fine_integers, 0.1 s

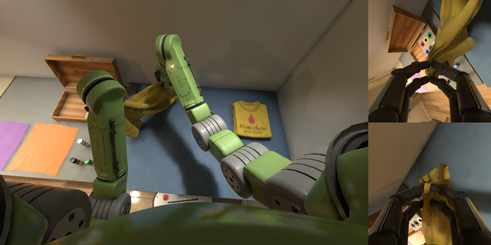R 617 36 186, 27 14 -95, -82 -49 -30, 0, tips 19 -9 144, 18 6 142, -18 6 143, -18 -10 144. L 433 253 309, 45 43 -78, -64 -46 -62, 0, tips 19 9 145, 18 -6 143, -18 -7 144, -18 7 144. Base. Head -6 63. Camera 96 -5 778, 45 -5 -89, -10 -100 0
61682,3551,18635,-24931,14233,-2348,0,1860,-925,14376,1842,578,14192,-1842,624,14277,-1843,-1001,14384,43338,25304,30891,-22342,11058,-3038,0,1872,920,14456,1842,-614,14316,-1842,-704,14408,-1842,742,14393,0,0,0,-995,10990

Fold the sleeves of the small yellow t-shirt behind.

61924,2612,20265,-24692,14096,-2562,0,1861,1081,13254,1842,-1950,12655,-1842,-2147,12573,-1842,2013,12551,43325,25301,30903,-22336,11051,-3038,40,1858,-1249,13241,1842,2256,12510,-1842,2322,12455,-1842,-2242,12499,11,5,0,-991,10990
